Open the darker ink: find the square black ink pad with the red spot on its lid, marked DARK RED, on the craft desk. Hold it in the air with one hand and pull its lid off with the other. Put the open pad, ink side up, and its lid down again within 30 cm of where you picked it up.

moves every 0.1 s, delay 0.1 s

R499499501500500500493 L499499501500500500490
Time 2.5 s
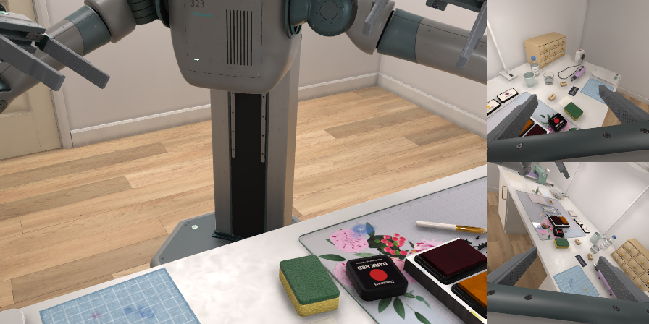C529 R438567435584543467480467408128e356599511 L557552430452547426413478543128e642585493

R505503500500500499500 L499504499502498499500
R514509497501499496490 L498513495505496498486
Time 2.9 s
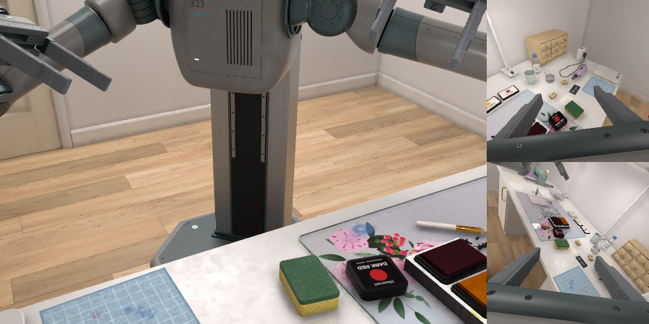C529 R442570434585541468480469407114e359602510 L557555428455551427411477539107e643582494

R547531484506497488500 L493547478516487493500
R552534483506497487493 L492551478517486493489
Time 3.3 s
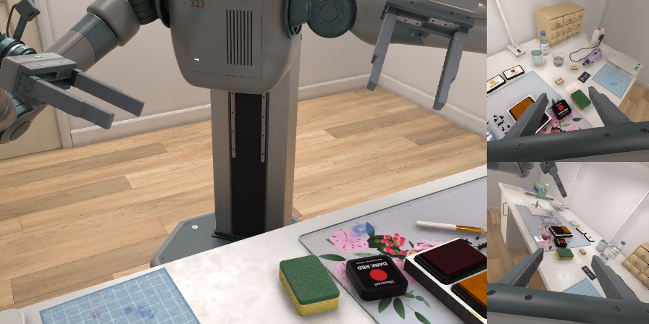C529 R458581428592530474480478404100e371614506 L554572420471568433404479520086e646558496

R554537483506497486500 L493555478518485492500e470389481
R553536482506497486500 L492557478518485492500e456406465
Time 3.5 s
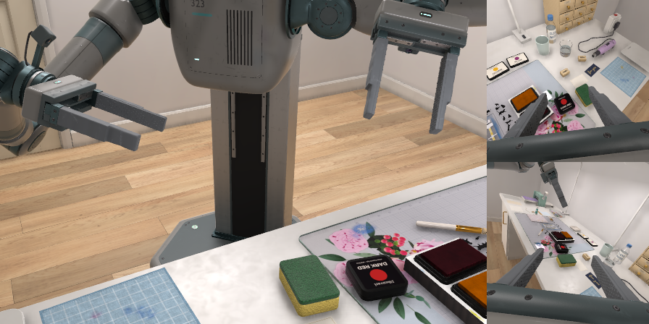C529 R467587425594524477481483403100e378621505 L553581416481576438402483509086e642539494

R554537482506497487500 L492560478518485492500
R554537482506497487500 L491563478518485493500
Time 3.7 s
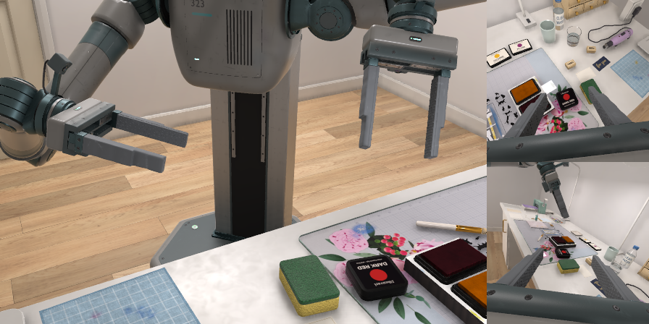C529 R476593421596517480481488402100e387627503 L552591412490583445401487499086e634525487

R552536484506498487500 L491565481518486493500
R550535485506498488500 L492565483516487494500
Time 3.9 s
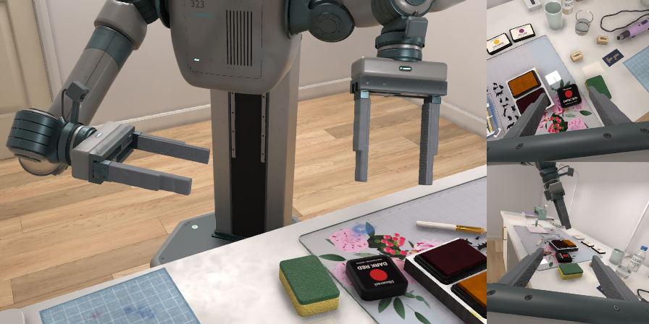C529 R485600418598510482483493402100e395631502 L551602408498589454401492489086e624517478

R543531488505498490500 L493558488513489495500
R535525491503499492500 L495546491509492496500
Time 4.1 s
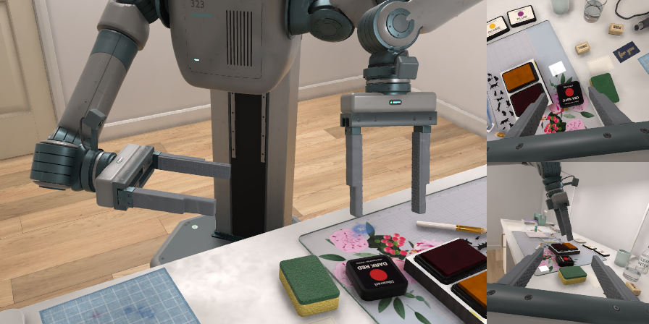C529 R493606415599504484484498401100e404635502 L550613405504592462402497482086e615515469

R522516495502499495500 L497530496506495498500
R511507499 L498515499
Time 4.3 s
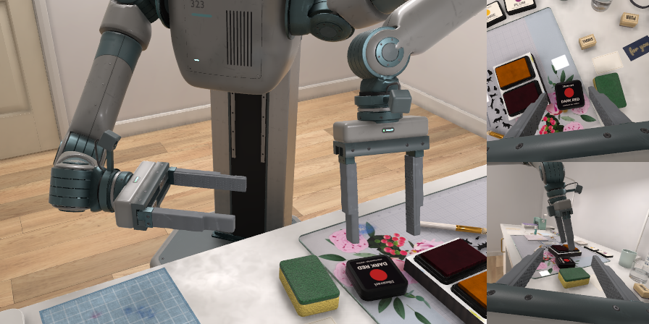C529 R498609414599500484484500401100e409637502 L549620404507594466402500478086e609515464

R503501500
hold
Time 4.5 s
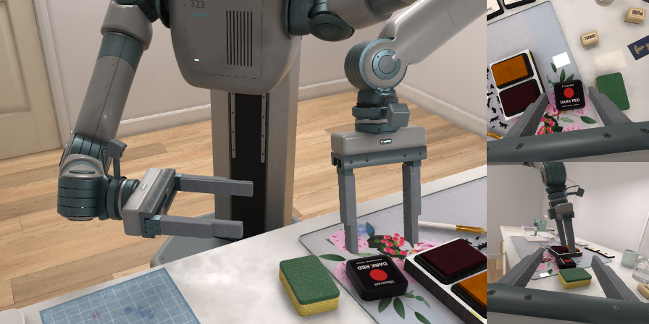C529 R499610414599500485485500401100e409637502 L549621404508594467403500477086e609516463

hold
hold
hold
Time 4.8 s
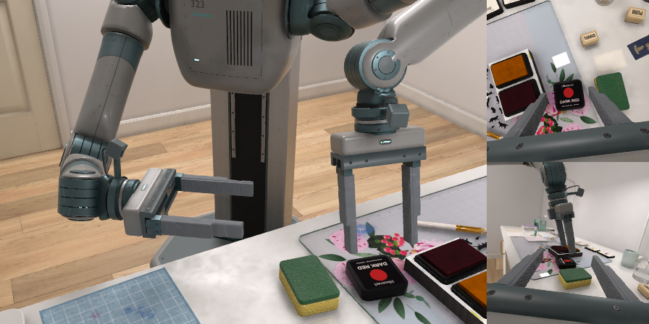C529 R499610414599500485485500401100e410637502 L549621404507594467403500477086e609516463

hold
R499498502 L499497502
hold
R499498502
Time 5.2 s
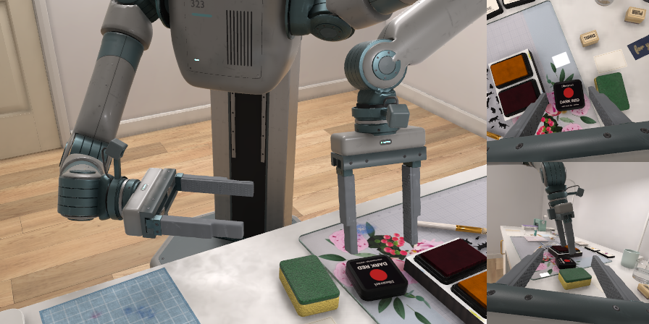C529 R499610414599500485485500401100e409637502 L549621404507594467403500477086e609516463

R499498502
hold
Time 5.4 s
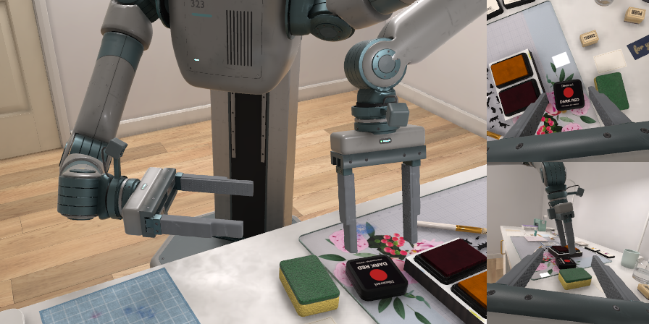C529 R499610414599500485485500401100e409637502 L549621404507594467403500477086e609516463

hold
L500500501
L500506500
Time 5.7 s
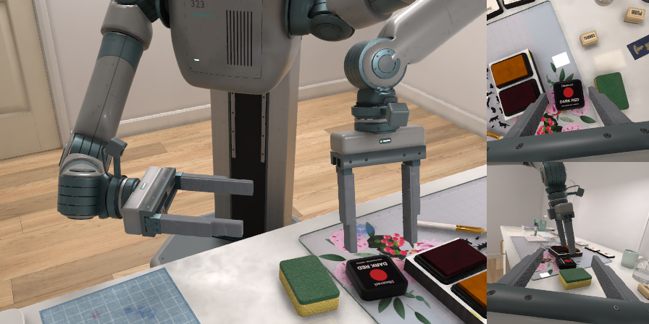C529 R499610414599500485485500401100e409637502 L549621404507594467403500477086e609516463

L500514500
L500521500
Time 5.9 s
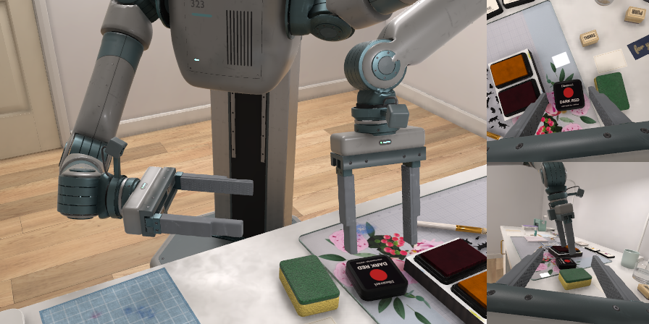C529 R499610414599500485485500401100e409637502 L549623404507594467403500477086e608517462

L500525500
L500525500
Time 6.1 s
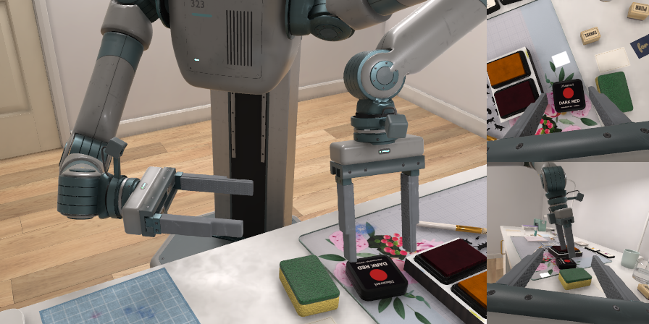C529 R499610414599500485485500401100e409637502 L549627404508594467403500477086e608518460

L500523501
L500518502
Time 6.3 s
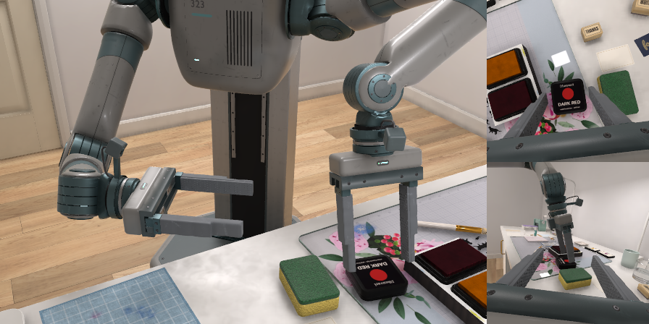C529 R499610414599500485485500401100e409637502 L549631404508594467403500477086e607520458

L499513502
L499508502
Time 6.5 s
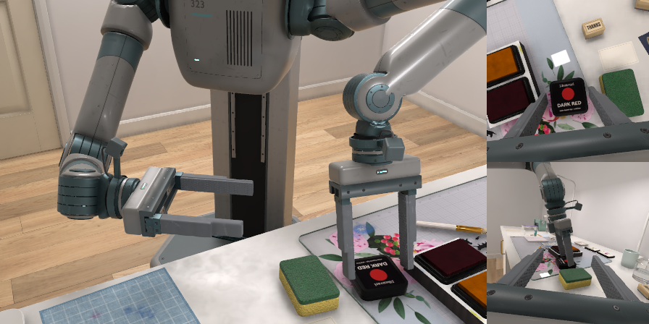C529 R499610414599500485485500401100e409637502 L549634404508594467403500477086e606522457

L499503501
hold
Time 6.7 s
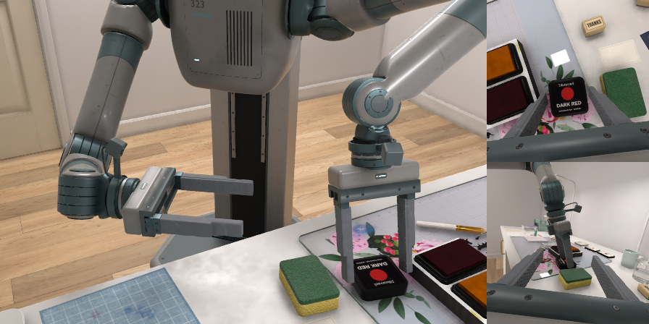C529 R499610414599500485485500401100e409637502 L549635404508594467403500477086e606522457

hold
L500499501500501499460
L500499501500501499460
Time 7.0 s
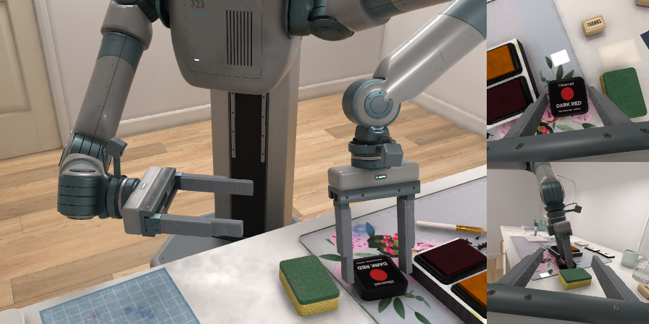C529 R499610414599500485485500401100e409637502 L549635404508594467403500477086e606522457

L500499501500500499460
L499499501500500500490
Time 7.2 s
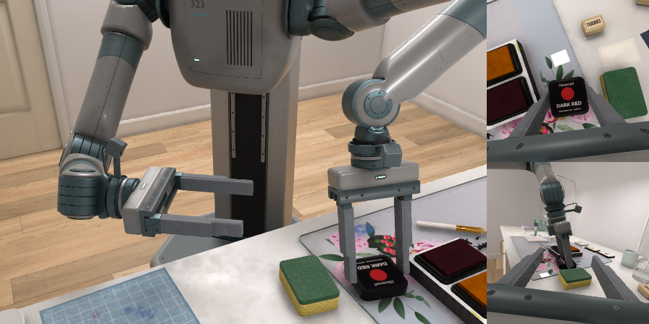C529 R499610414599500485485500401100e409637502 L549635404508594467402501478076e606522457

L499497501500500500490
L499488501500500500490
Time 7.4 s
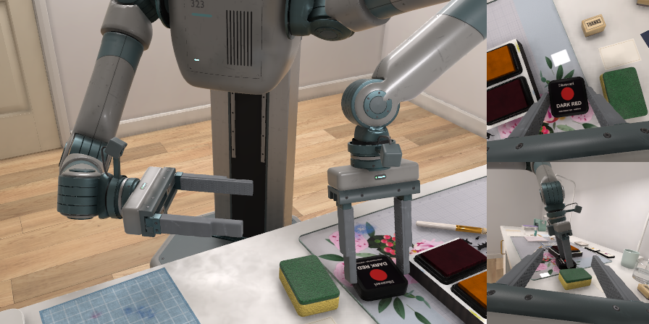C529 R499610414599500485485500401100e409637502 L549635404508594467402500478076e606522457

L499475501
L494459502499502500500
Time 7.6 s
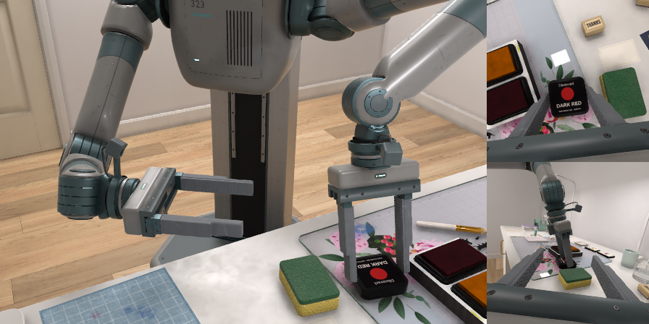C529 R499610414599500485485500401100e409637502 L549633404508594467403501478076e606521458

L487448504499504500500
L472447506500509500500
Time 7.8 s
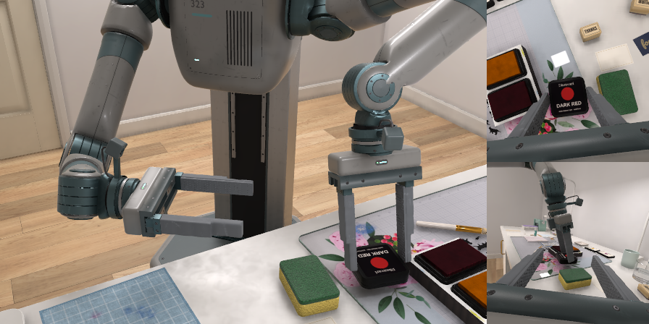C529 R499610414599500485485500401100e409637502 L548625404507594466402500480077e607517461

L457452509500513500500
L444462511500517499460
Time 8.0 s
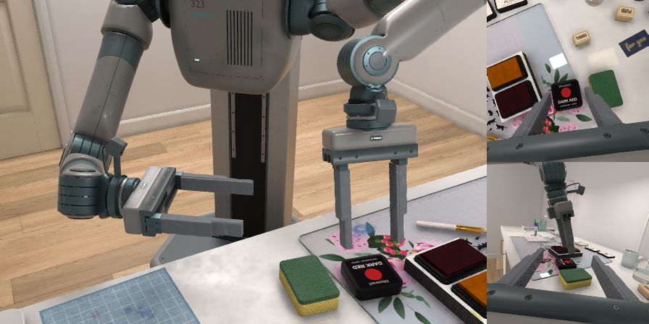C529 R499610414599500485485500401100e409637502 L541616405505594466401500486066e605512462

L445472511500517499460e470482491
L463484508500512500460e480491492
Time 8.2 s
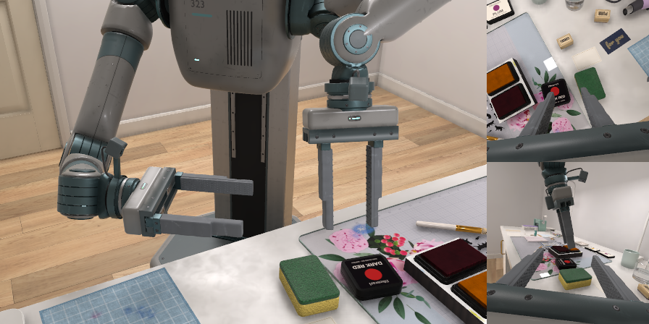C529 R499610414599500485485500401100e409637502 L532611407502594466400501496027e599507461

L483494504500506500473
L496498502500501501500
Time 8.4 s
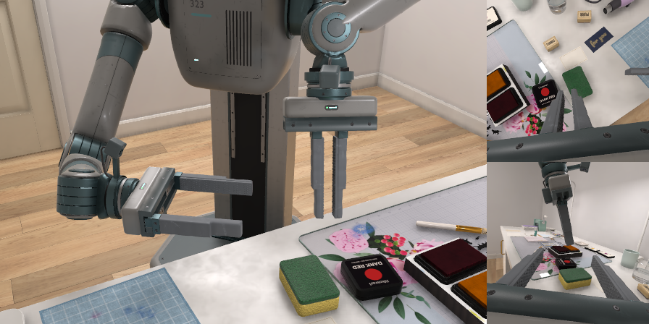C529 R499610414599500485485500401100e409637502 L528609408501594466400501501000e597506460

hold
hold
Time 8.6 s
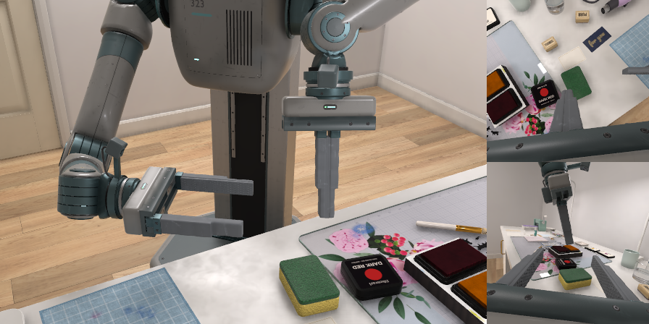C529 R499610414599500485485500401100e409637502 L528609408500594466400501501000e597506460

L500500501500500500540
L508505500500497500540
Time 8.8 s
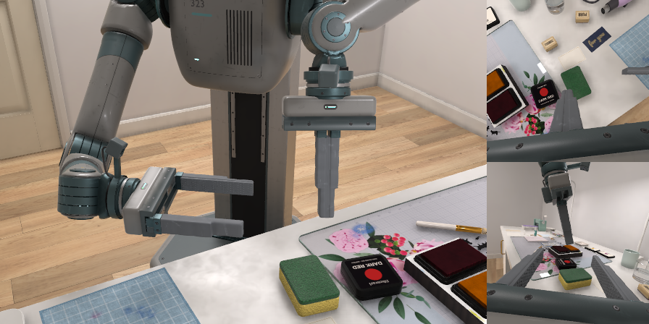C529 R499610414599500485485500401100e409637502 L527609408500594466400500501015e597506460

L517511498500494500540
L527517496500490500540
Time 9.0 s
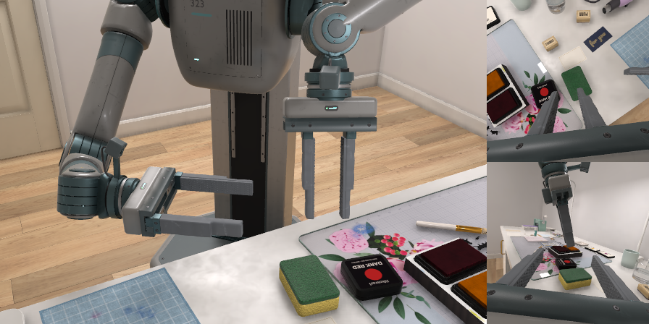C529 R499610414599500485485500401100e409637502 L530611407501594466400500498055e598507460

L533522495500489500531
L536525495500487500500
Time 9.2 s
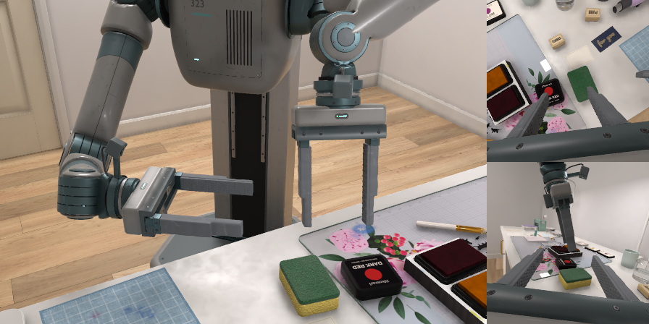C529 R499610414599500485485500401100e409637502 L535615406503594466400500492086e601510460

L535528495500488500500
L529530496500489500500
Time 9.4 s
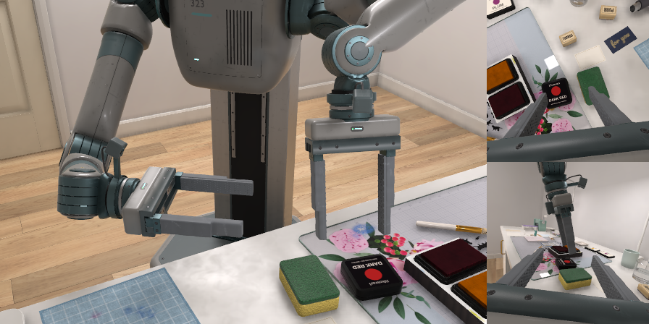C529 R499610414599500485485500401100e409637502 L541619405505594467401500485086e604513460

L522533497499492500500
L513532499499495500500
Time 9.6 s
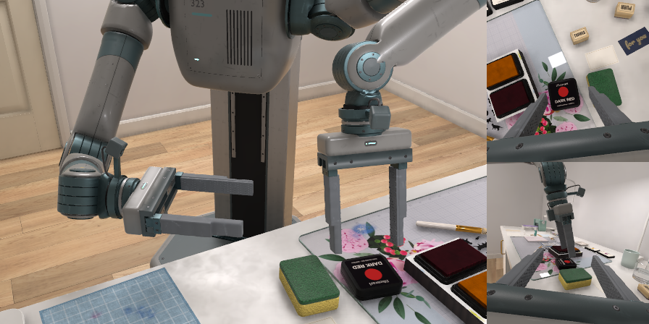C529 R499610414599500485485500401100e409637502 L545625404507594467402500479086e605516459

L507530501
L502524501
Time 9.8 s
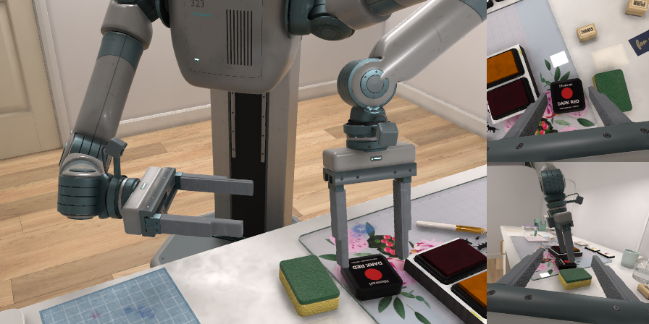C529 R499610414599500485485500401100e409637502 L547631404508594467403500477086e605519458

L500518501
L499510501
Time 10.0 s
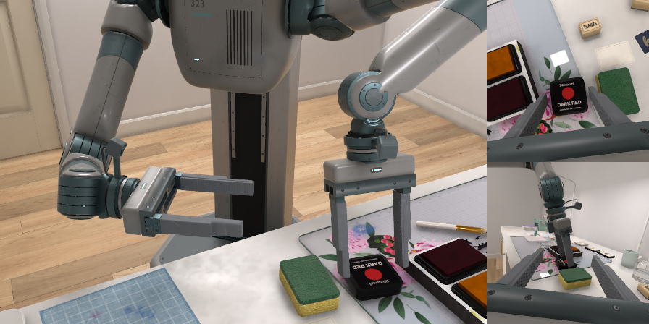C529 R499610414599500485485500401100e409637502 L547634404508594467403500477086e604521456

hold
hold
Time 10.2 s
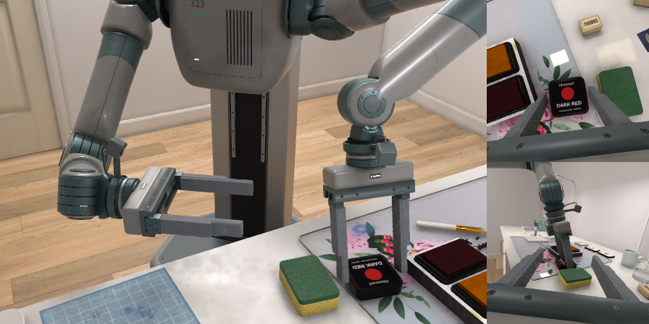C529 R499610414599500485485500401100e409637502 L547636404508594467403500477086e604522456

hold
L499498501500500500460
L499498501500500500460
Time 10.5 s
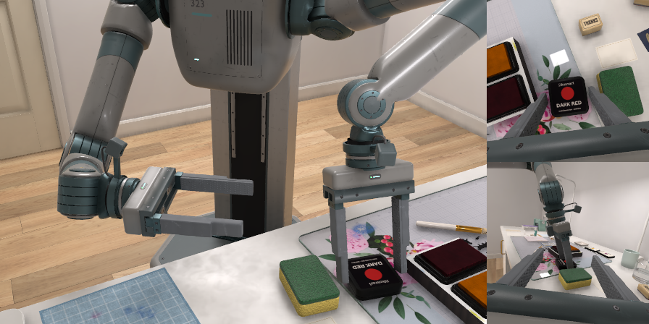C529 R499610414599500485485500401100e409637502 L547636404508594467403500477082e604522456

L500498501500500500460
L500499501500500500490
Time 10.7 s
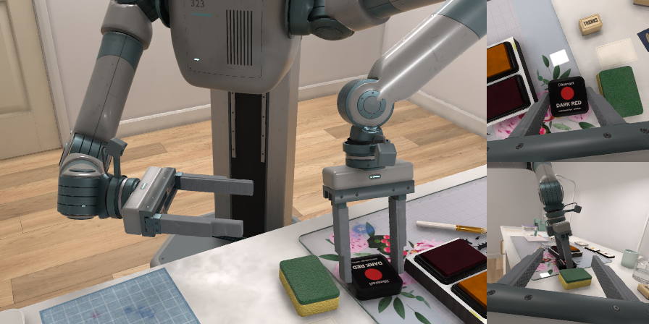C529 R499610414599500485485500401100e409637502 L547636404508594467403500477076e604521456

L500497501500500500490
L499488501500500500490
L498476501
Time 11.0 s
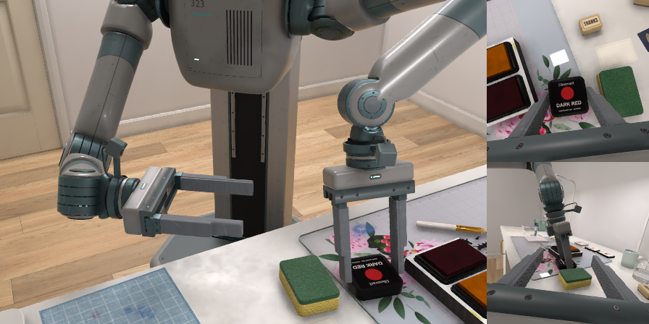C529 R499610414599500485485500401100e409637502 L547635404507594467403500477076e604521456

L495460502500502500500
L488450503500504499500
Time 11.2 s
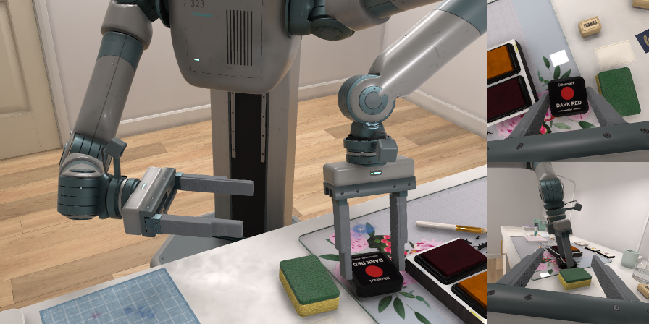C529 R499610414599500485485500401100e409637502 L547631404507594467403500477076e605518458

L474447506500509499500
L460452508500513499500
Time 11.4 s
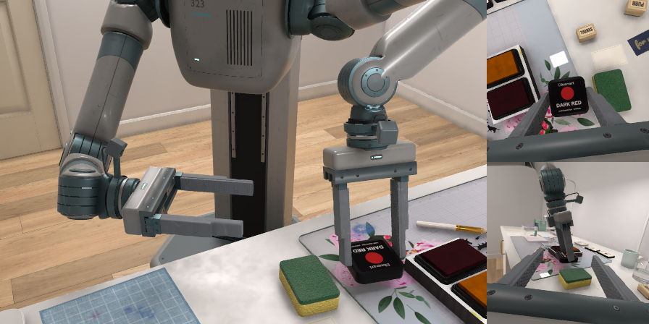C529 R499610414599500485485500401100e409637502 L544621405506594467402500481076e605513461

L447461510500517500500e475478497
L441468511500519500500
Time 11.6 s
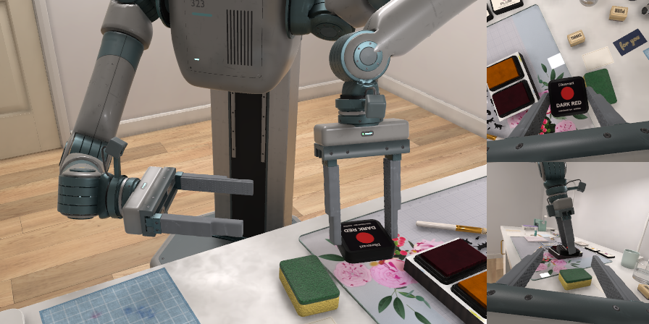C529 R499610414599500485485500401100e409637502 L538615406505594466401500488076e600509461

L443475511500519500500e473489490
L449480511500517500500e480500487
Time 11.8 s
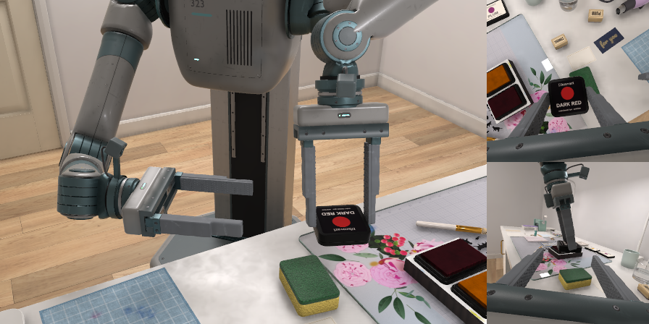C529 R499610414599500485485500401100e409637502 L528610408501594466400501499076e595506460

L460485509500514501500e487506488
L471489507500510501500
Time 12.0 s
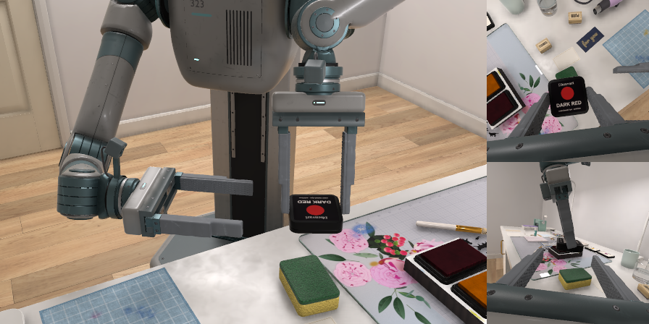C529 R499610414599500485485500401100e409637502 L520607409498594466400501509076e593506458

L483492504
hold
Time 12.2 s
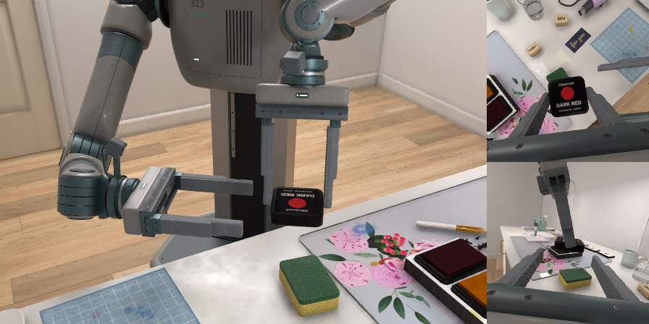C529 R499610414599500485485500401100e409636502 L515605410496594466401501515076e592506457

hold
L499499501
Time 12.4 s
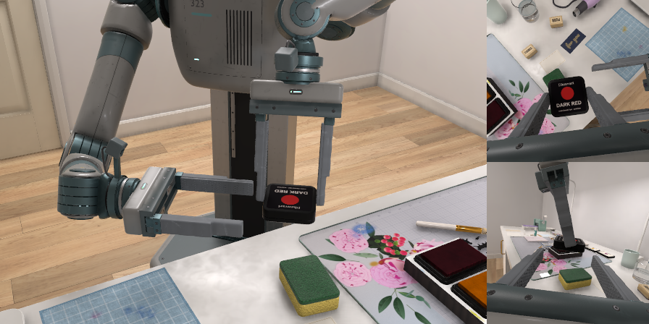C529 R499610414599500485485500401100e409636502 L514605411495594466401500516076e591506457

hold
hold
R508499499
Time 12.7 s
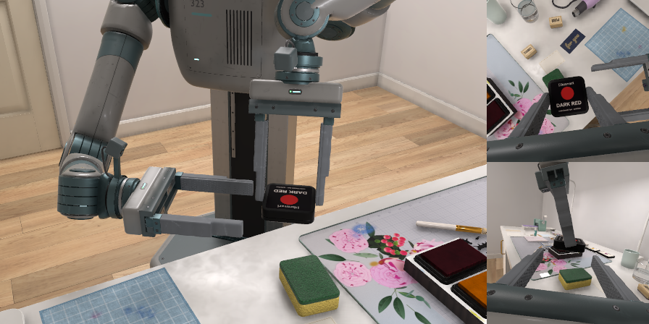C529 R499610414599500485485500401100e409636502 L514605410495594466401500516076e591506457

R518499497
R531498495
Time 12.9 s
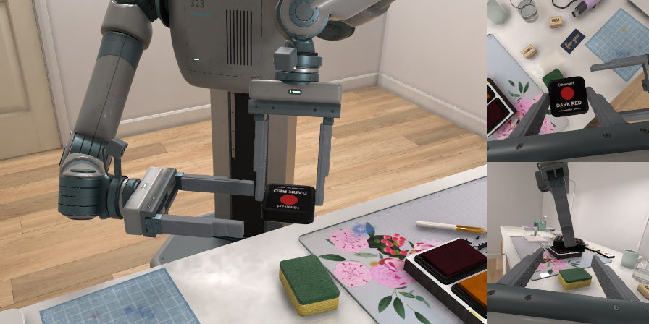C529 R501610413599500485485500401100e411636501 L514605410495594466401500516076e591506457

R538498494
R539499495
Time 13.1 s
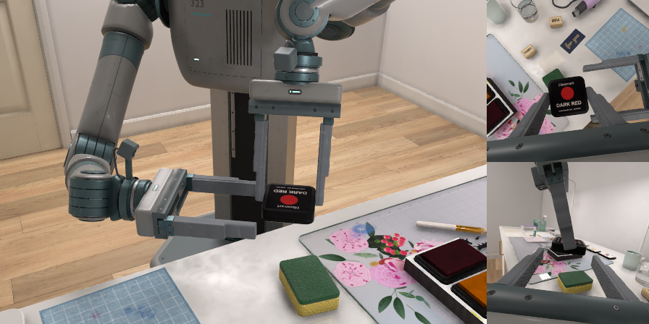C529 R507610412599500485485500401100e415635499 L514605410495594466401500516076e591506457

R536499496
R528499497
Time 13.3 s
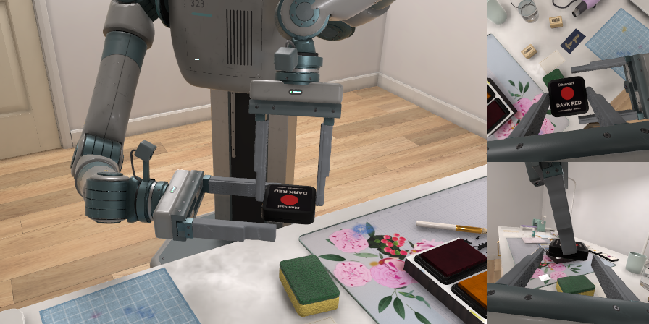C529 R514610411599500485485500401100e419635498 L514605410495594466401500516076e591506457

R521499498
R512498499
